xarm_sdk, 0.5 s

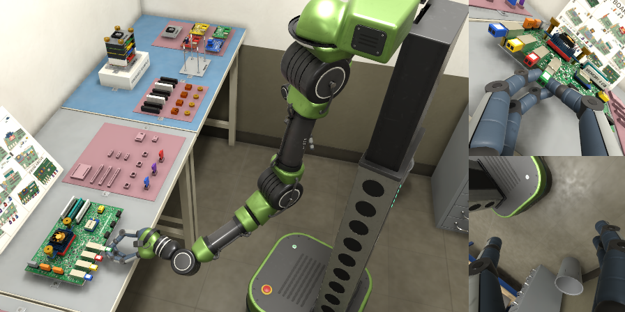R 292 -378 681, -25 18 -95, 83 -46 -31, 126, tips 0 -75 146, 12 74 147, -12 74 147. L 471 599 894, 81 53 -25, 58 -66 48, 0, tips 0 6 143, 12 -14 146, -12 4 141. Base. Camera -211 1034 2000, 37 -61 -70, -84 -54 2
right.set_servo_cartesian([291.6, -378.1, 680.6, -161.8, -2.0, 60.2])
right.set_gripper_position(850)
right.move_thumb(0.0, -74.9, 145.6)
right.move_index(11.5, 73.7, 146.7)
right.move_middle(-11.5, 73.7, 146.7)
left.set_servo_cartesian([471.0, 598.8, 893.6, 117.5, -57.1, 99.5])
left.set_gripper_position(0)
left.move_thumb(0.0, 5.7, 142.7)
left.move_index(11.5, -14.4, 146.5)
left.move_middle(-11.5, 4.4, 140.9)
base.move(0.0, 0.0, 0.0)

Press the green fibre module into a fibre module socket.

right.set_servo_cartesian([292.2, -377.6, 680.5, -161.8, -1.8, 60.2])
right.move_index(11.5, 73.6, 146.8)
right.move_middle(-11.5, 73.6, 146.8)
left.set_servo_cartesian([499.1, 607.3, 896.4, 117.5, -57.2, 99.3])
left.move_thumb(0.0, -24.1, 121.3)
left.move_index(11.5, 21.0, 127.1)
left.move_middle(-11.5, 20.4, 130.2)
base.move(0.0, 0.0, -0.1)
